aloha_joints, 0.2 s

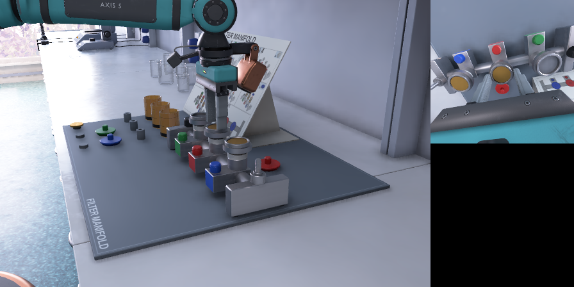R joints 20 10 84 0 85 -21, 722 -239 131, 0 0 -100, -2 100 0, 49. Base. Camera 410 -1029 391, 34 87 -35, 93 -37 -2
[0.347, 0.178, 1.472, 0.001, 1.490, -0.368, 0.44, 0.000, 0.000, 0.000]

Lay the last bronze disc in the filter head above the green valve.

[0.314, 0.134, 1.498, 0.001, 1.508, -0.335, 0.44, 0.000, 0.000, 0.000]
